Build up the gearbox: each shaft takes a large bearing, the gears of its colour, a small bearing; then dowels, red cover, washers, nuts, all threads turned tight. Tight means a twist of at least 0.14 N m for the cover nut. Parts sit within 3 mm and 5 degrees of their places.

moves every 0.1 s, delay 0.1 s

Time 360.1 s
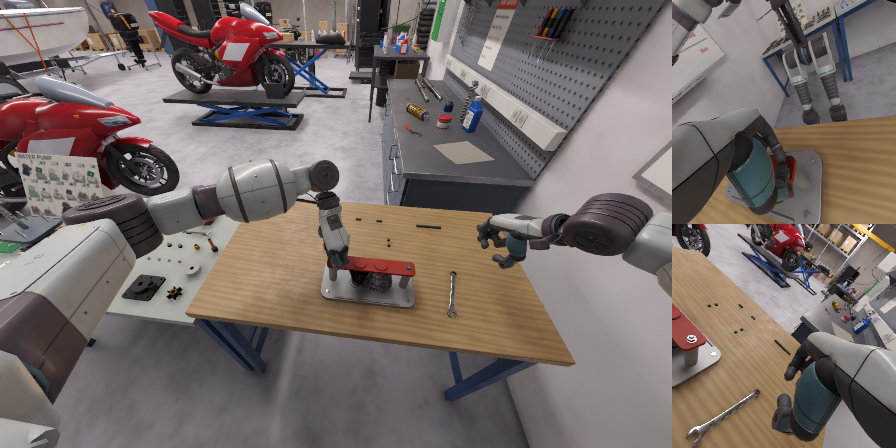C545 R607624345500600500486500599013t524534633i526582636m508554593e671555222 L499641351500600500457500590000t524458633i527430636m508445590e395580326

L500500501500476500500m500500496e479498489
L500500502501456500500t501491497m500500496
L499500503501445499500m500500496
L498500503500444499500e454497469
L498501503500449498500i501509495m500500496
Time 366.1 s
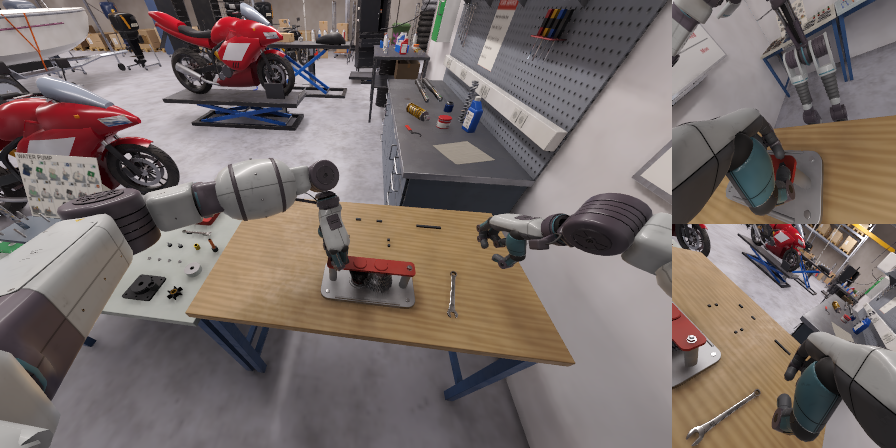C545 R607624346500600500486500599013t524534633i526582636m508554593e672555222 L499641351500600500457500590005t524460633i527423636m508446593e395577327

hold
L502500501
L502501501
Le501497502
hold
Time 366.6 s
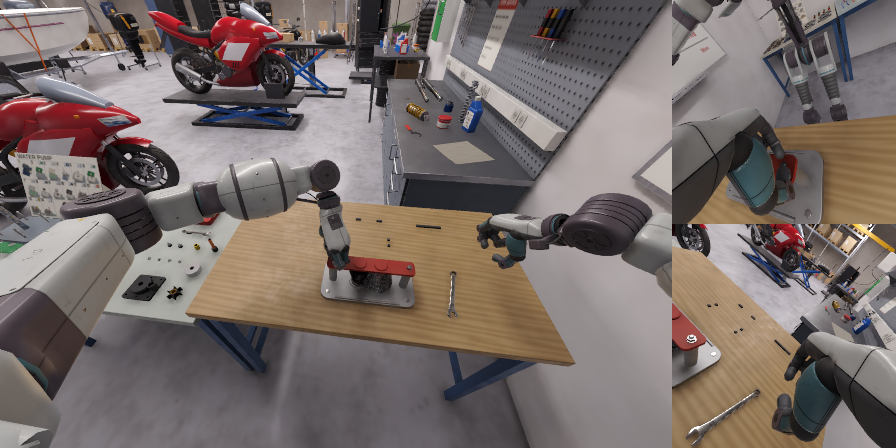C545 R607624346500600500486500599013t524534633i526582636m508554593e671555222 L500641352500600500457500590005t524460633i527423636m508446593e395577327

hold
hold
Lt500497500i500504500
Lt500495500i501505500
Li501505500
Lt500496500i501506500
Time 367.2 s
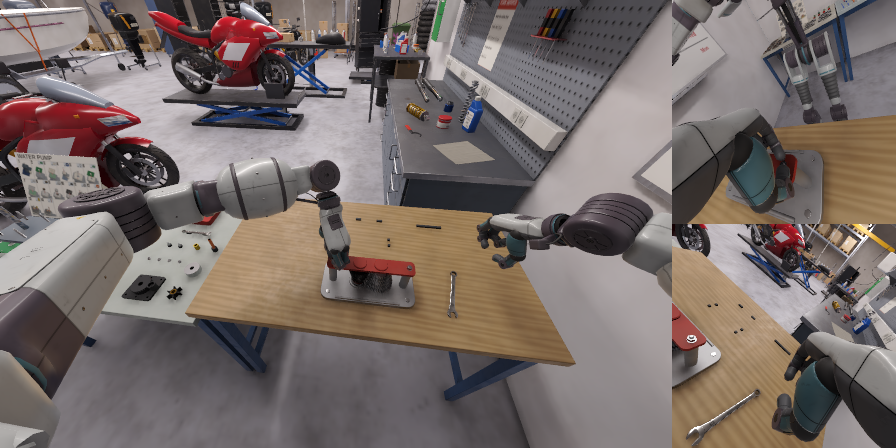C545 R607624345500600500486500599013t524534633i526582636m508554593e671555222 L500641351500600500457500590000t524457634i527427636m508446593e395576328

Lt500502500i500505500
Lt500500499i500502499
Lt500496497i500504496m500500498
Lt501492496i501506495m500501496
L500500501500488500500t501491496i502508496
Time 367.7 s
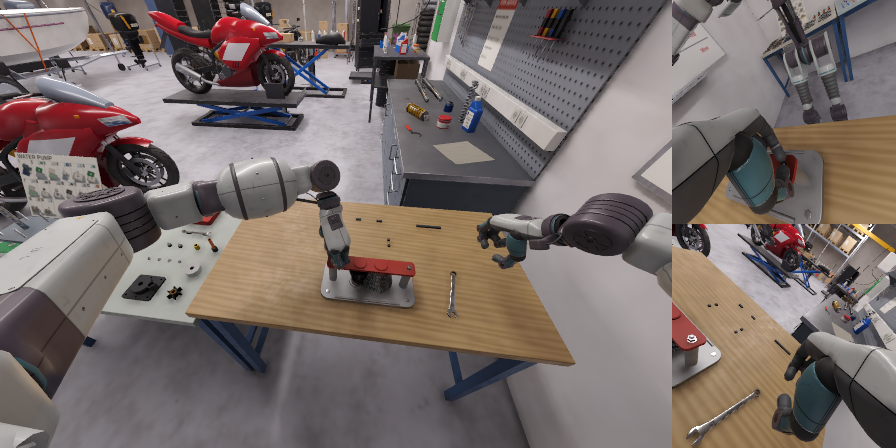C545 R607624345500600500486500599013t524534633i526582636m508554593e671555222 L500641351500600500457500590000t524457633i527430636m508446591e395576328

L500500501500468500500m500500496
L499500502501451500500m500500496e457500475
L498500502501445499500m500500496
L498500501500447498500m500500496
L499500501500453498500e464494474
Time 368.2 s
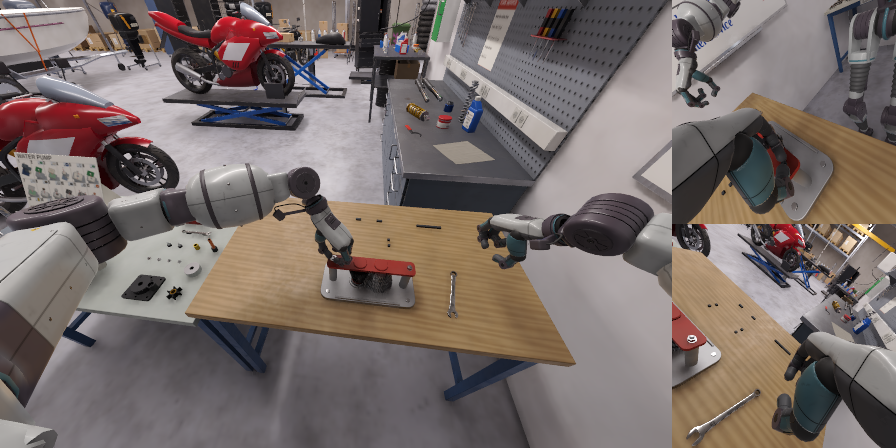C545 R607624345500600500486500599013t524534633i526582636m508554593e672555222 L500641352498600500407498537000t525457633i528430636m509446584e378576317

L499500501500457498500m500500496
L499500500501460499500
L499501500501461499500i501508495m500499497e482506482
L499501500501462499500
L499501500501462499500
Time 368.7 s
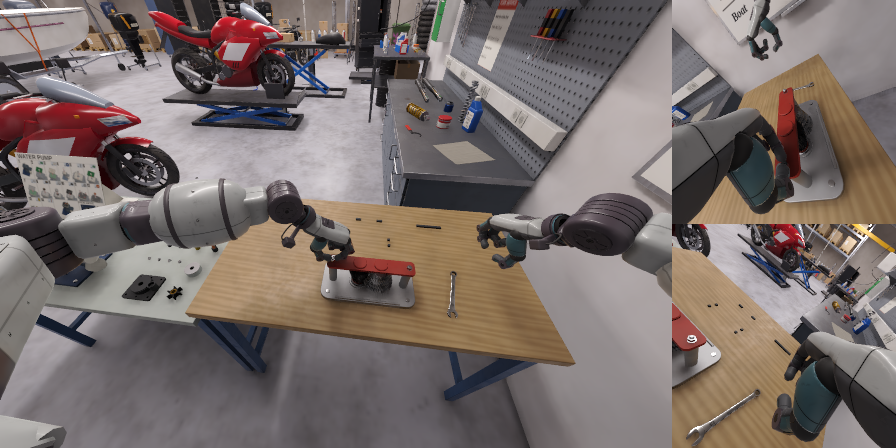C545 R607624346500600500486500599013t524534633i526582636m508554593e671555222 L499641353499600500403499475000t525457633i528430636m509445580e369575310

L500501500501461499500
L500501500501459499500
L500501500501456499500
L500501500500452500500e523529506
L500501500500448501500
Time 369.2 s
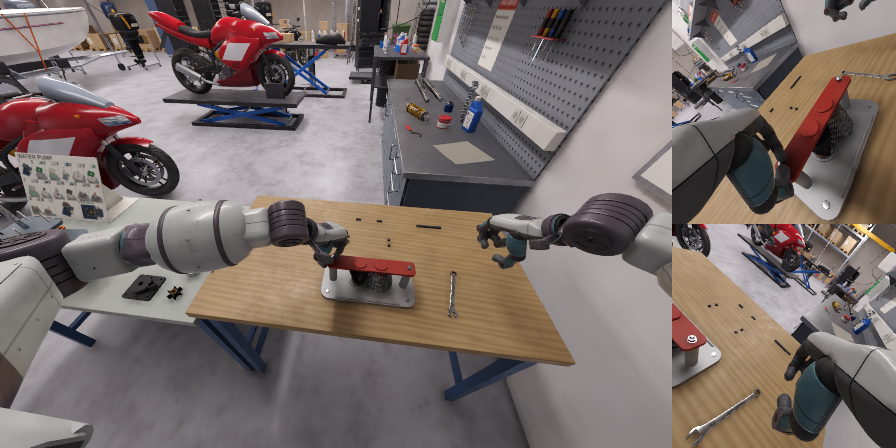C545 R607624346500600500486500599013t524534633i526582636m508554593e672555222 L499641353500600499443500418000t524457633i528430636m509445579e369584306

L500501499501445501500e546535519
L501501499501443501500
L501501499500442501500e563539520
L501501499500456502500
L502501500500477503500
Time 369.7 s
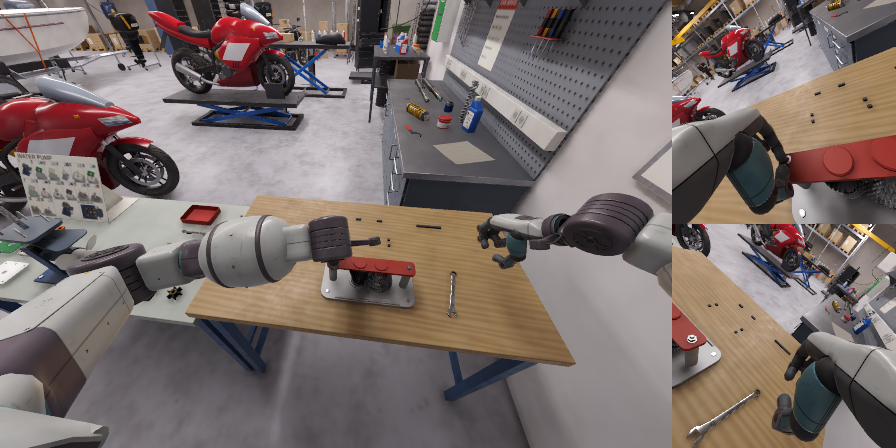C545 R607624345500600500486500599013t524534633i526582636m508554593e672555222 L498641352502600500533499406000t524457633i528430635m509445579e390601313

hold
hold
hold
L501501501t502494498i501506497
Lt500498499i500502499
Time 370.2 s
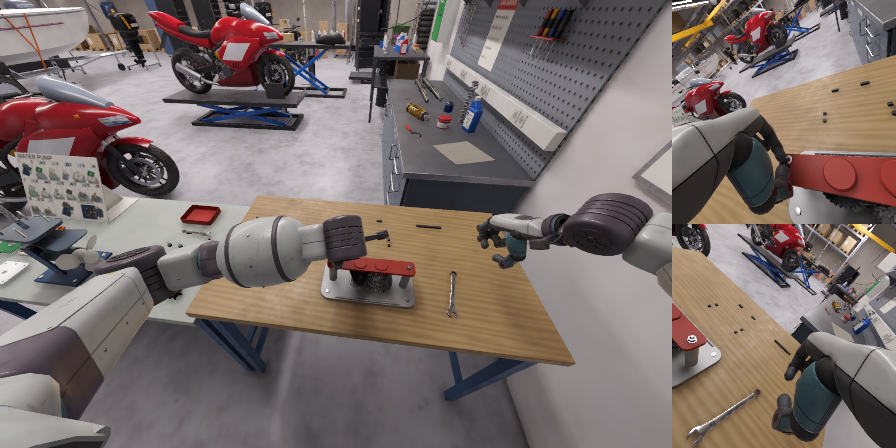C545 R607624346500600500486500599013t524534633i526582636m508554593e672555222 L498641352500600500544500410000t523457633i528430636m509445579e397605315

Lt500501500i500499500
hold
Lt500501500i500498500
Lt501502500i500498500
Lt501504500i500496500
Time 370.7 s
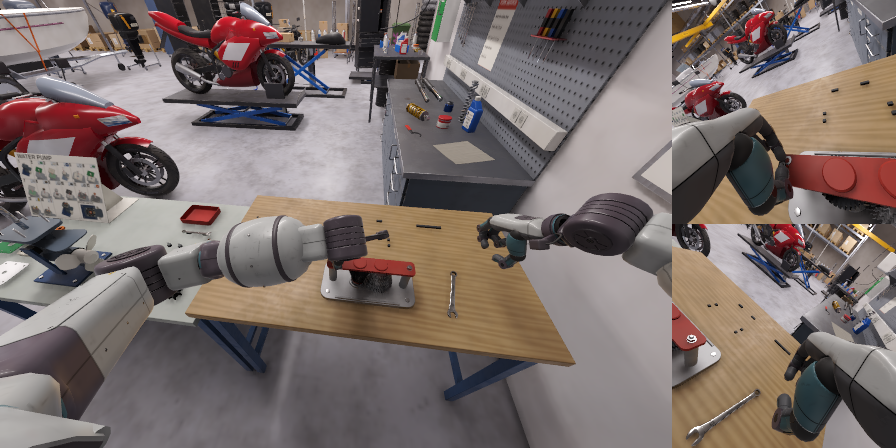C545 R607624345500600500486500599013t524534633i526582636m508554593e671555222 L498641352500600500543500410002t523459633i528429635m509445579e397605315

Lt500505500
Lt500502500i499496500m500501505
Lt500499500m500501508
L500500500500505500500m500501509
L500500501500524500500m500500508
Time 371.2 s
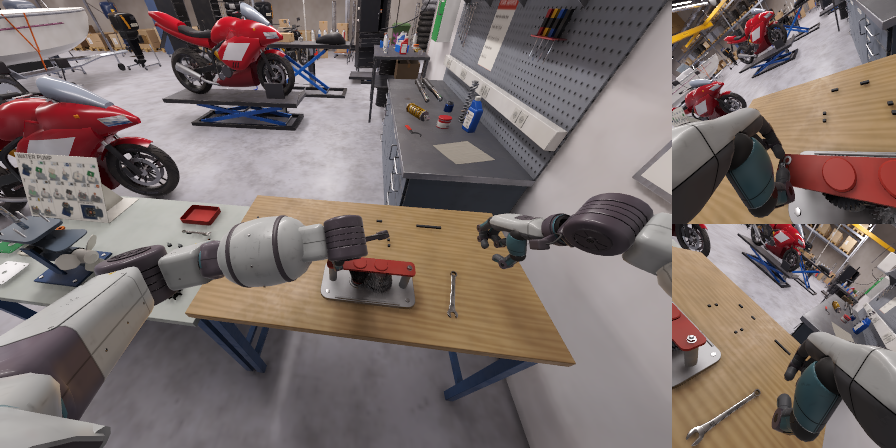C545 R607624345500600500486500599013t524534633i526582636m508554593e671555222 L498641352500600500543500410007t524462633i527423635m509446586e398605315

L500500502500544500500e452469489
L499500502500555500500m500499503
L499498501500557499500e444460481
L500499500500555498500t501499500
L501499501499553498500
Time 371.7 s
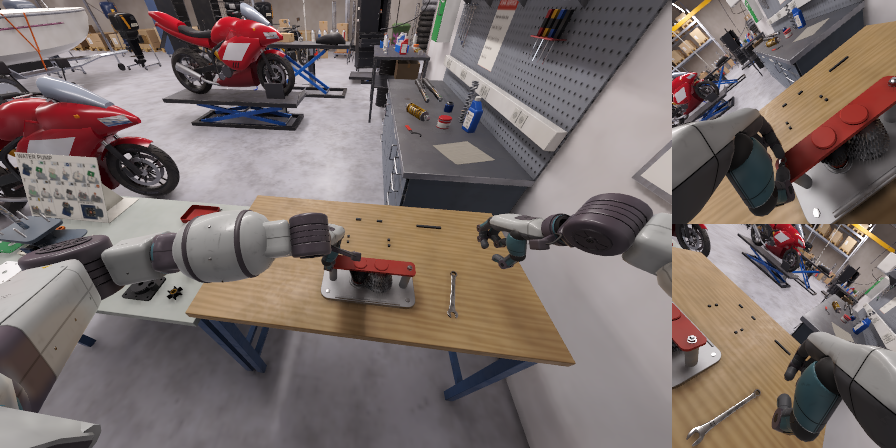C545 R607624346500600500486500599013t524534633i526582636m508554593e672555222 L499642352497600500467499406006t524461633i527423636m509446592e379592310

L501499501499548498500t500499500e473469491
L501498502499543498500
L500499501499540498500
L501499501499538498500e497478506
L501499500499537498500e503477511
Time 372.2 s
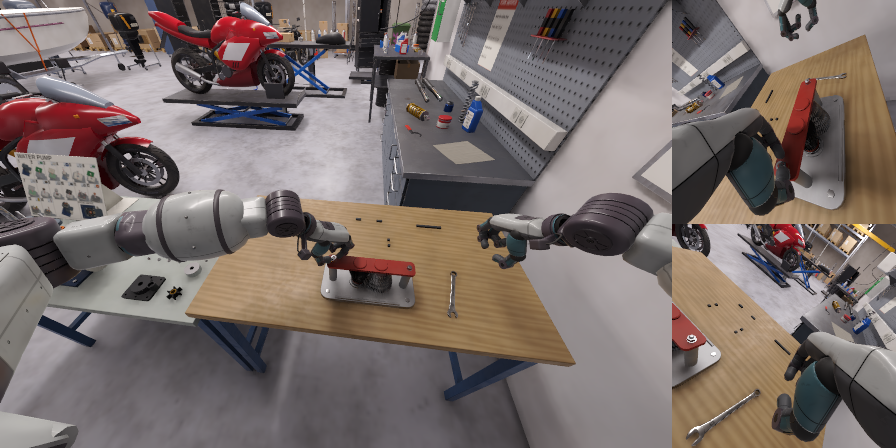C545 R607624345500600500486500599013t524534633i526582636m508554593e671555222 L499642352498600501410499456005t524460633i527423636m509446592e368578307

L501499501498537499500
L501500500498538500500
L502500500498539500500
L501499500499542500500e526521514
L501499499499548500500
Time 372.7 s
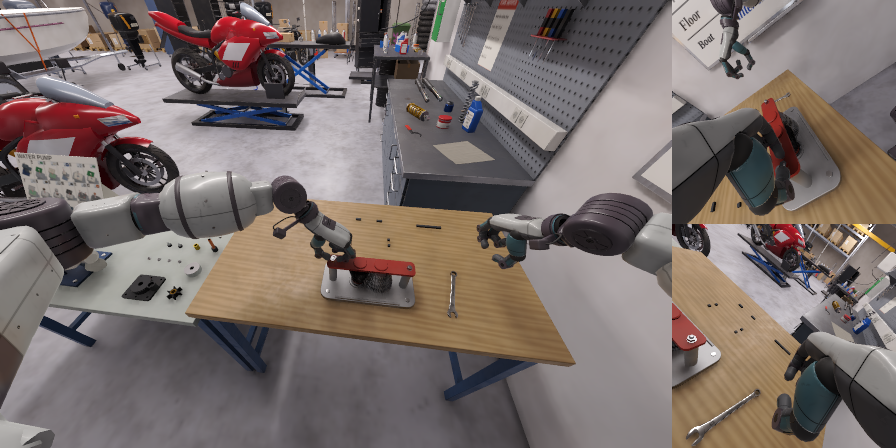C545 R607624345500600500486500599013t524534633i526582636m508554593e671555222 L500641352499600501402499519005t524460633i527423636m509446592e372572314

L501500497499554501500
L502499499499557501500
L502500498499552502500
L501500499499533502500
L500499500499514502500
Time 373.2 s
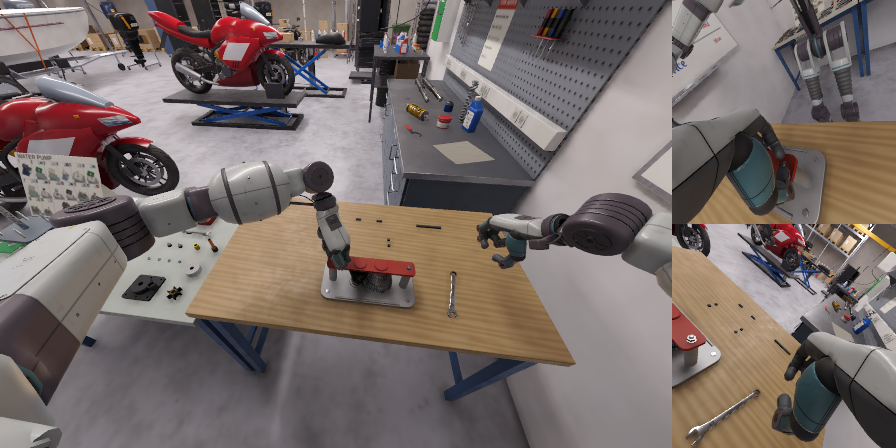C545 R607624345500600500486500599013t524534633i526582636m508554593e671555222 L500641351501600501452500588005t524460633i527423636m509446592e391579324

hold
hold
Li500501500
L501500500t500497500i500504500
Lt500496500i500505500
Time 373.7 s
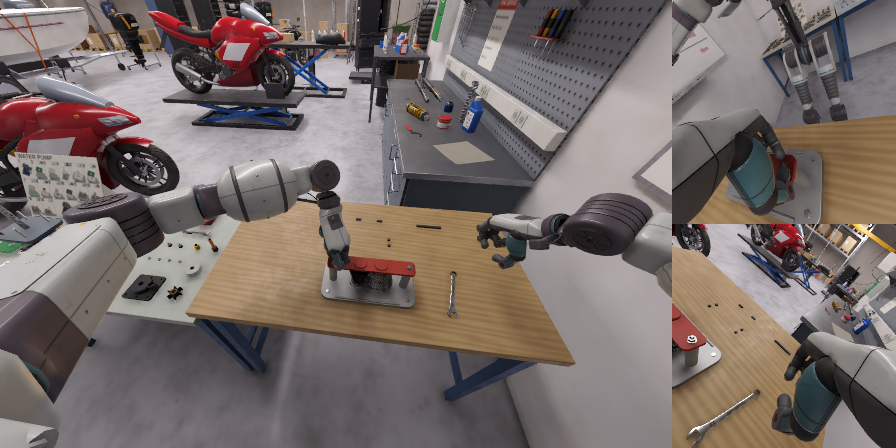C545 R607624346500600500486500599013t524534633i526582636m508554593e672555222 L500641351500600500457500590005t524460633i527424636m509446592e395579327

Lt500496500i500505500
Lt500497500i501505500
Lt500502500i501505500
Lt500501500i500501500
Lt501497498i501503497m500500499
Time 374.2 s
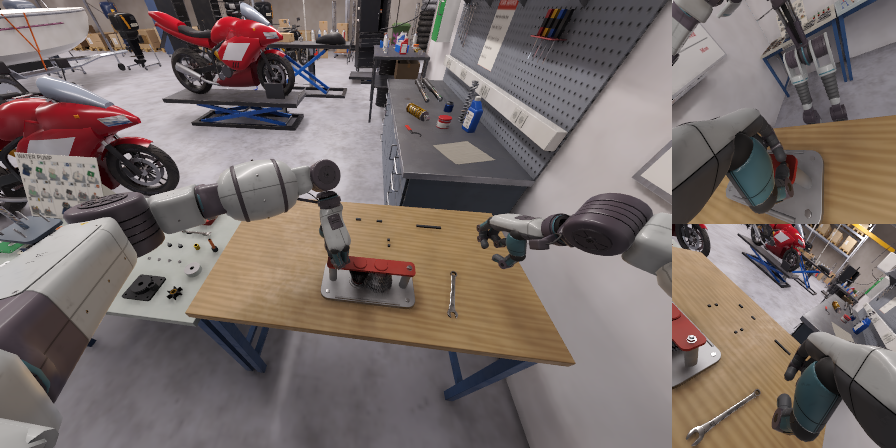C545 R607624346500600500486500599013t524534633i526582636m508554593e672555222 L500641351500600500457500590000t524458633i527430636m509446592e396579327

Lt501493497i501506496m500500496
Lt501491496i501508495
Li501508496m500500496
L500500500500486500500i502509496m500500496
L499500501500465500500m500500496e468501482
L498500501500449500500m500500496
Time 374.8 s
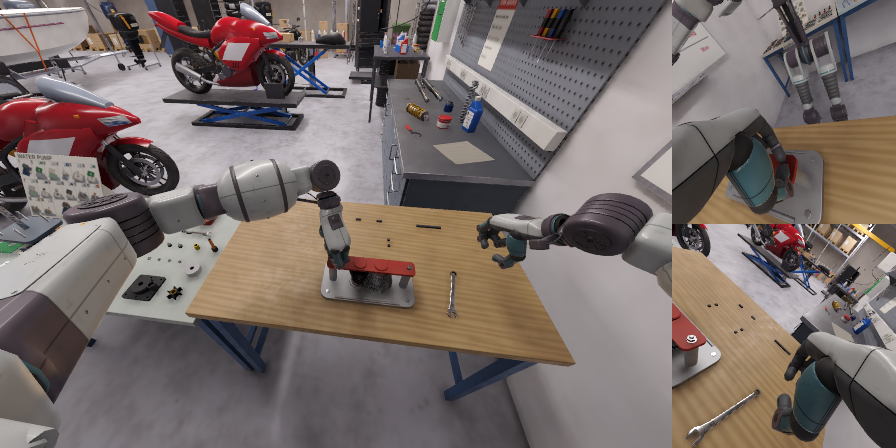C545 R607624346500600500486500599013t524534633i526582636m508554593e671555222 L500641351499600500452500588000t524457633i527430636m509445587e394579326

L497500501501444499500
L497500501501446498500m500500496e456495470
L498500500501452498500
L498500500500456498500m500499497
L498500500500459498500e478504478
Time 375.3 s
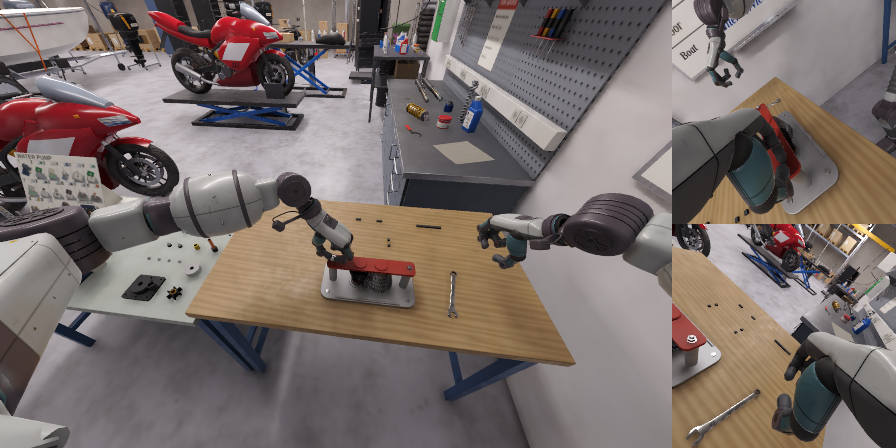C545 R607624345500600500486500599013t524534633i526582636m508554593e672555222 L500641352498600500402498519000t524457633i528430636m509445581e374578314

L498500500501460499500
L498501499501460499500
L499501499501460499500
L499501499501460499500
L499501499501458500500
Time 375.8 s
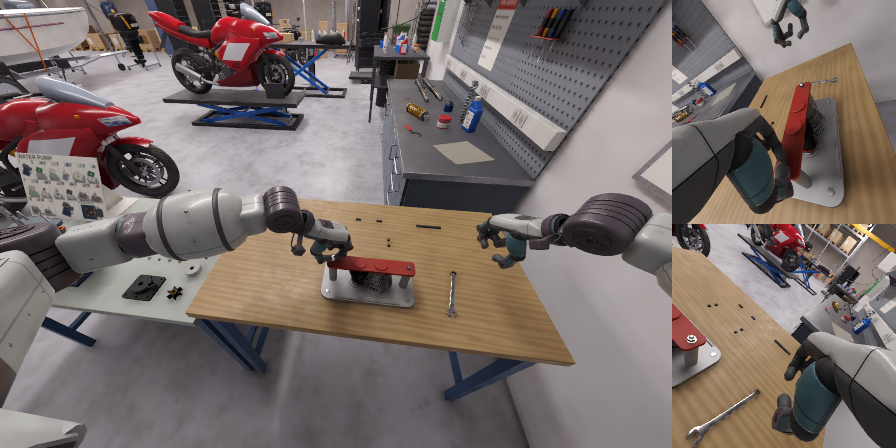C545 R607624346500600500486500599013t524534633i526582636m508554593e671555222 L499641353499600500412499452000t524457633i528430636m509444579e367581306

L499501499501454500500
L499501499500450500500
L499501499500446500500e539535514
L500501499501445501500
L500501499501450501500e551532518
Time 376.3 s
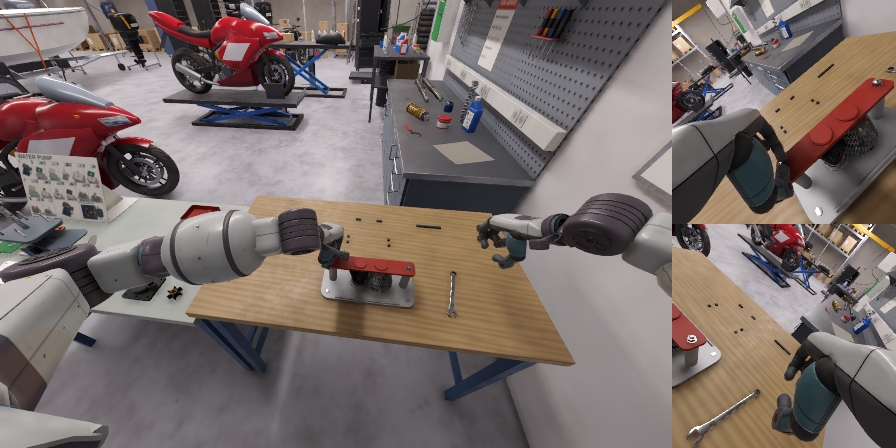C545 R607624346500600500486500599013t524534633i526582636m508554593e672555222 L498641352501600499474499403000t524457633i528430636m509444579e377596307

L500501499501457501500
L501501499500463502500e542512518
L501501499500476502500e528500517
hold
hold
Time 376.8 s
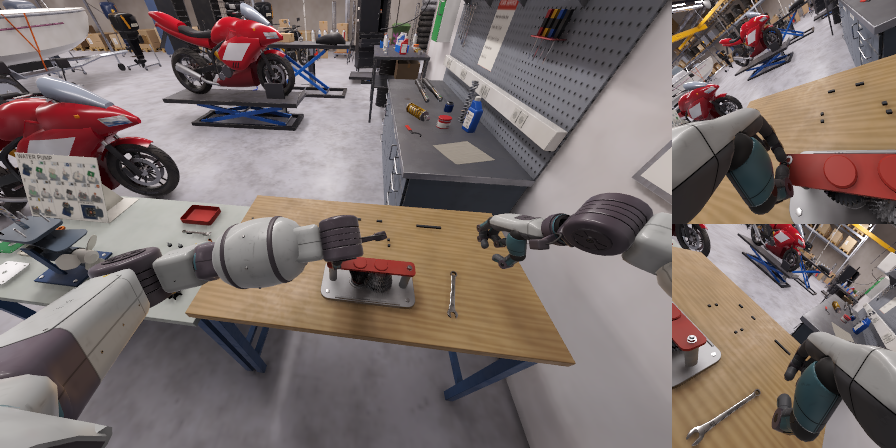C545 R607624346500600500486500599013t524534633i526582636m508554593e671555222 L498641352501600500542500409000t523457633i528430636m509444579e396605314

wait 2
Lt501495498i501504497
Lt499500500i500501500
Lt500501500i500499500
hold
Lt501502500i500498500
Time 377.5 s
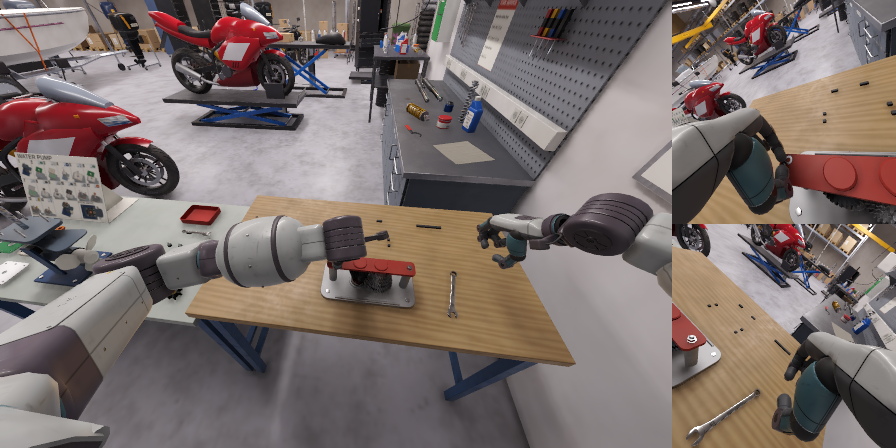C545 R607624345500600500486500599013t524534633i526582636m508554593e672555222 L498641352500600500543500410000t523458633i528430636m509444579e397605315

Lt500502500
Lt500505500i499494500m500501502
Lt500503500i499494499m500501507
Lt500501500i499496499m500500507
Lt500498500m500500508
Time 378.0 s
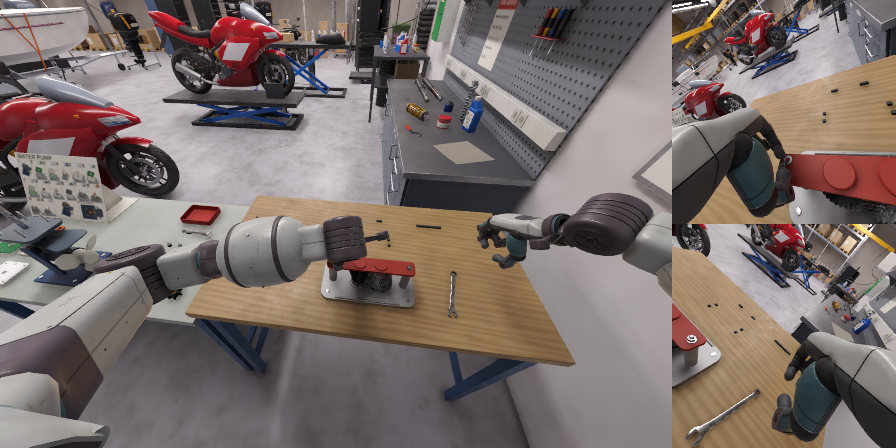C545 R607624345500600500486500599013t524534633i526582636m508554593e671555222 L498641352500600500543500410007t524462633i527423636m509446584e397605315

L500500500500511500500m500500507
L500500501500532500500
L499500502500549500500e447465486
L499499502500556500500m500500501
L500499501499557499500
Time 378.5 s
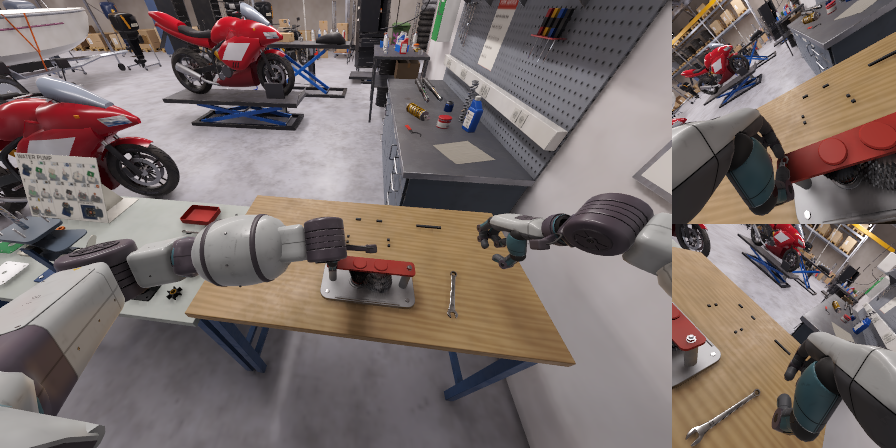C545 R607624346500600500486500599013t524534633i526582636m508554593e671555222 L498641352498600500498500400006t524460633i527423635m509445592e386598313

L501499500499555498500t501500500e455464482
L501498501499551498500
L501498501499546498500
L501499501499542498500
L500499501499539497500
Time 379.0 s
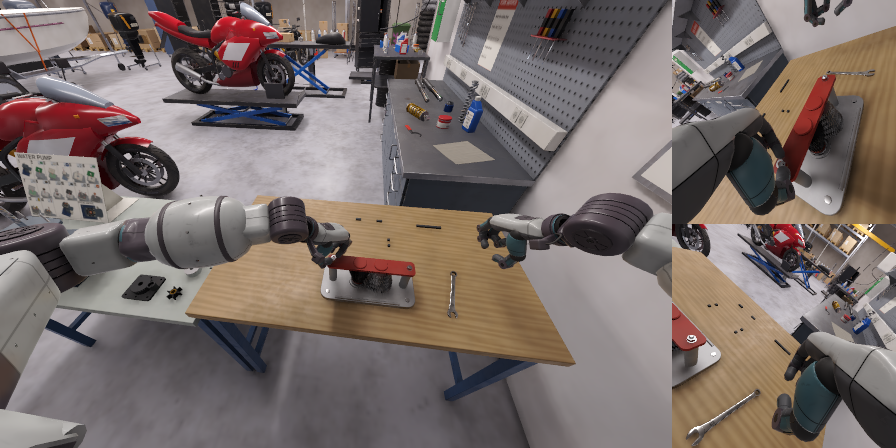C545 R607624345500600500486500599013t524534633i526582636m508554593e671555222 L499641352497600501422498437005t525460633i527423635m509446592e369581307

L501498501499538498500e499475509
L501499501499537499500
L502498501499537499500
L501500499498539499500
L501499500499540500500
